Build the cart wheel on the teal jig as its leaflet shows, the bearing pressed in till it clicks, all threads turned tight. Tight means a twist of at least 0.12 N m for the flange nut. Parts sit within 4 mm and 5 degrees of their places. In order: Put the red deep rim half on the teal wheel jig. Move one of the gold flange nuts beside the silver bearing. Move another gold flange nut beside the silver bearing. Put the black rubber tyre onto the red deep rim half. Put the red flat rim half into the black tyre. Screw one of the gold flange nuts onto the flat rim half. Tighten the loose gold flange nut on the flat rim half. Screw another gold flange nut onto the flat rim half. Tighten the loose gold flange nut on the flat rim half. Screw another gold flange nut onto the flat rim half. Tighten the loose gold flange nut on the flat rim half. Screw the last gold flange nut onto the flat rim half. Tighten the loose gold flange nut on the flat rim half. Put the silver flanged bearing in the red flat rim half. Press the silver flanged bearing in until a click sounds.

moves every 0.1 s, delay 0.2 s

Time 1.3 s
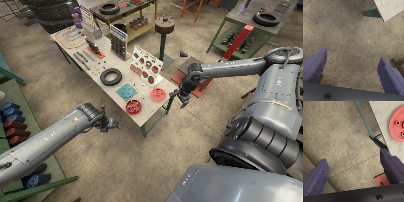C562 R551670339494600502454496589094e619568324 L437669292503600503600497501094e422555230

hold
B500499502
B500497509
B500493518
B500490527
B500487536
B500484544
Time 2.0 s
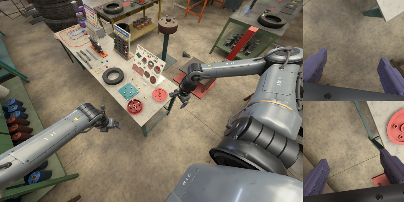C562 R549670340494600502452496587094e617568327 L437669291503600503600497504094e422555229

B500480551
B500478557
B501476563
B501474569
B501473573
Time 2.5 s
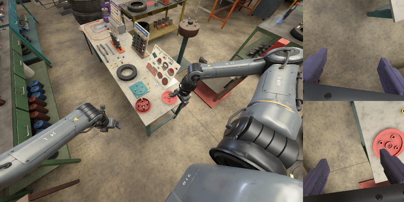C562 R541669338494600501449496586094e610566328 L430668285502600503600497507094e418554223

B501472576
B502471579
B502470580
B501470580
B501470579
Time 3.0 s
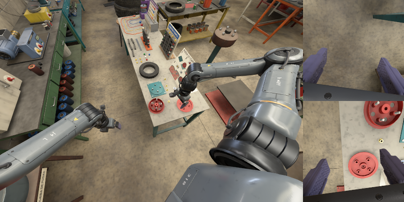C562 R542668341494600501450496586094e611566329 L431667288503600503600497506094e418553226

B501471577
B501472575
B501474571
B501476566
B501478560
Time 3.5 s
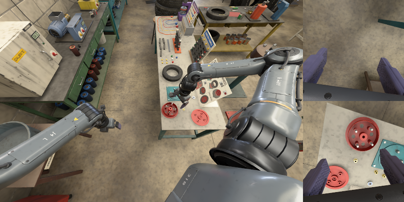C561 R543667341494600501448496585094e612565331 L433666287502600503600497508094e421552225

B501480554
B500482546
B500485539
B500488531
B500492522
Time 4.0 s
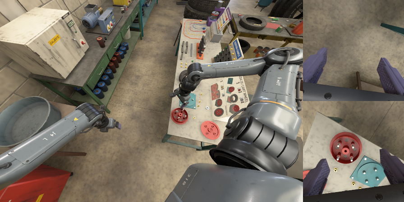C562 R546666343494600501451496587094e615564331 L434666292503600503600497505094e421552230

B500495513
hold
hold
hold
hold
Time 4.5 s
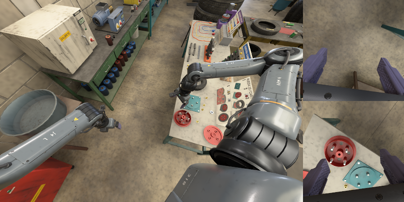C562 R549666342494600502453496588094e617564327 L436666294503600503600497502094e420552233

hold
R502503500501506499460
R505507499502513498460
R508512498504523497460
R512516498506533497500
R514520497508539497500
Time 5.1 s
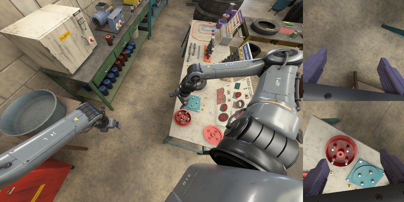C562 R550669341497600504466495594094e617568327 L435666294503600503600497502094e420552233

R516521497510541497460
R516521497511542498473
R515521497512542500500
R515521497513541502500
R516521497515541503500
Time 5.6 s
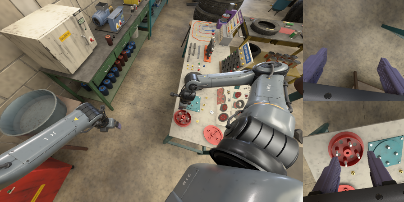C562 R558680340510598519539478589046e618583324 L435666294503600503600497502094e420552233

R516520497516540504500e497525493
R515520497517539505500e497528491
R515520498518539506500e498532487
R516521496519539507500
R516520496520537509500
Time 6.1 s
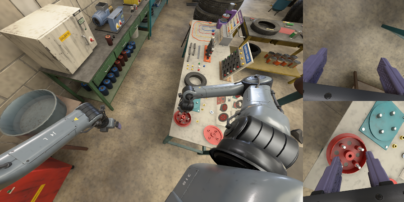C562 R567691338524591534590466528046e617598319 L435666294503600503600497502094e420552233

R515520497521536510500
R515519497521534510500e503526477
R512517496520530510500e508519476
R510512498516522508500e508507485
R507507499510513505500
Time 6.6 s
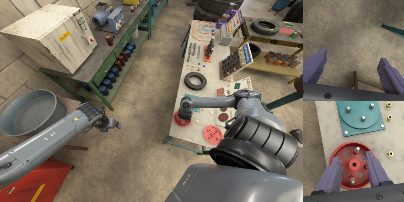C562 R575702336536581547588487454046e618612308 L435665294503600503600497502094e420551233

R503503500505506503500
hold
hold
hold
R499505500
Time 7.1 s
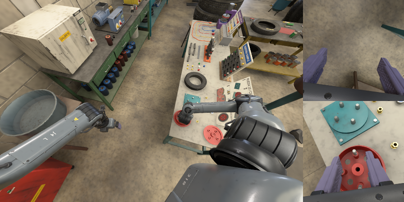C562 R577705336540577551579500438046e619611307 L435666294503600503600497502094e420552233

R499511500
R499519500
R500526500
R500528501
R500528500
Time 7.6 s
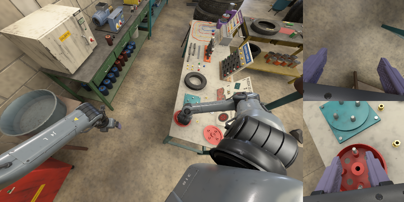C562 R577711336540576551579500438046e615610314 L435666294503600503600497502094e420552233

R500527499
R500525499
R500520500
R499515500
R499510500
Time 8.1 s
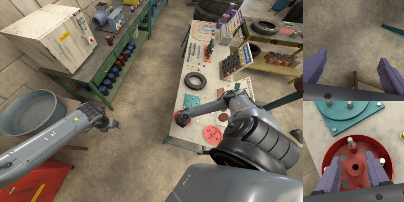C562 R577726336540576551579500438046e607614317 L435666294503600503600497502094e420552233

R500505500
hold
R500500500
hold
hold
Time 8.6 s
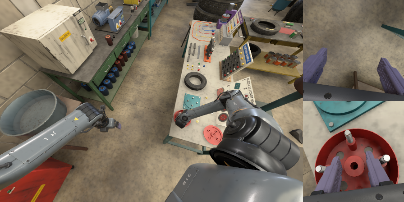C562 R577730336539577551579500438046e606615317 L435666294503600503600497502094e420552233

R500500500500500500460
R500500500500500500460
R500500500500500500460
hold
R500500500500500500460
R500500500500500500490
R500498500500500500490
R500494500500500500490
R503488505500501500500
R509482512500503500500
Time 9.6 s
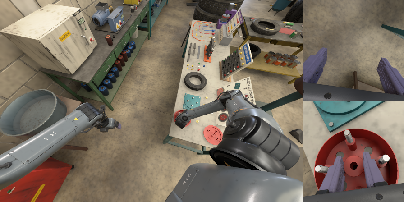C562 R577730336539577550579500438036e606615317 L435666294503600503600497502094e420552233

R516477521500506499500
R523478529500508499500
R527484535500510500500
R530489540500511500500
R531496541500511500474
